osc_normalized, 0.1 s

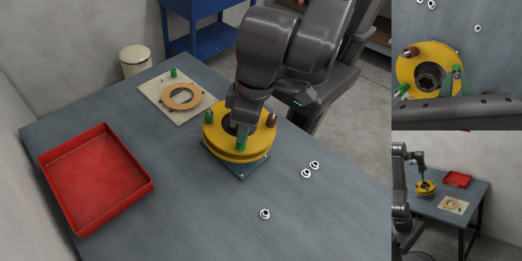R 549 110 170, 0 0 -100, 88 48 0, 16. Base. Camera 843 299 581, -41 -49 -77, -76 65 -1

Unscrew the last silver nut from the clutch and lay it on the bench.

[0.002, -0.001, 0.002, 0.000, 0.000, 0.342, 0.85, 0.000, 0.000, 0.000]
